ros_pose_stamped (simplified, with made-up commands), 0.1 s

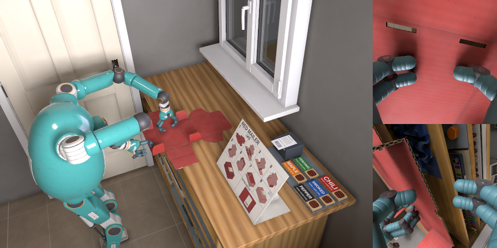R 381 38 -6, 77 11 -63, -64 26 -73, 45, tips 0 -31 130, 12 31 131, -12 30 131. L 540 153 2, 0 -3 -100, 99 17 0, 44, tips 0 31 129, 12 -30 129, -12 -30 130. Base. Camera 175 -1460 1389, 22 74 -64, 93 -35 -8
right_pose: {position: {x: 0.3805, y: 0.0382, z: -0.0058}, orientation: {x: -0.569, y: 0.702, z: -0.218, w: 0.369}}
right_gripper: {position: 0.0445}
right_thumb: {thumb_x: 0.0000, thumb_y: -0.0312, thumb_z: 0.1297}
right_index: {index_x: 0.0115, index_y: 0.0306, index_z: 0.1306}
right_middle: {middle_x: -0.0115, middle_y: 0.0301, middle_z: 0.1306}
left_pose: {position: {x: 0.5395, y: 0.1529, z: 0.0016}, orientation: {x: 0.645, y: 0.764, z: -0.012, w: 0.011}}
left_gripper: {position: 0.0443}
left_thumb: {thumb_x: 0.0000, thumb_y: 0.0313, thumb_z: 0.1287}
left_index: {index_x: 0.0115, index_y: -0.0301, index_z: 0.1292}
left_middle: {middle_x: -0.0115, middle_y: -0.0302, middle_z: 0.1299}
base: {forward: 0.0000, left: 0.0000, turn_left: 0.000}

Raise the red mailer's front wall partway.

right_pose: {position: {x: 0.3904, y: 0.0367, z: -0.0068}, orientation: {x: -0.569, y: 0.702, z: -0.218, w: 0.369}}
right_gripper: {position: 0.0443}
right_thumb: {thumb_x: 0.0000, thumb_y: -0.0308, thumb_z: 0.1294}
right_index: {index_x: 0.0115, index_y: 0.0312, index_z: 0.1308}
right_middle: {middle_x: -0.0115, middle_y: 0.0305, middle_z: 0.1312}
left_pose: {position: {x: 0.5396, y: 0.1529, z: -0.0074}, orientation: {x: 0.645, y: 0.764, z: -0.012, w: 0.012}}
left_gripper: {position: 0.0459}
left_thumb: {thumb_x: 0.0000, thumb_y: 0.0323, thumb_z: 0.1307}
left_index: {index_x: 0.0115, index_y: -0.0311, index_z: 0.1322}
left_middle: {middle_x: -0.0115, middle_y: -0.0312, middle_z: 0.1319}
base: {forward: 0.0001, left: -0.0001, turn_left: 0.000}
